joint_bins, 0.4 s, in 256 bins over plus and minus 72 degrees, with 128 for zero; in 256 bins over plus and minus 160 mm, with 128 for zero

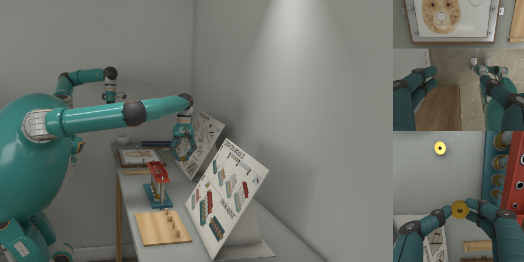R joints 116 49 -78 72 -80 92 45, 599 -126 965, 0 1 -100, -100 -7 -1, 19, tips 0 -18 144, 12 19 146, -12 18 146. L joints 113 119 -66 133 -60 98 -47, 303 360 1045, 0 -1 -100, 0 -100 1, 70, tips 0 44 146, 12 -43 147, -12 -43 147. Torso joints 415. Camera 304 -1698 1392, 21 96 -19, 98 -21 4

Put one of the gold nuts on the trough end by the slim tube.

132 134 132 163 133 129 159 8 128 128 128 128 128 128 128 128 128 128 128 128 128 128 128 128 141 128 128 128 128 128 128 128 128 128 128
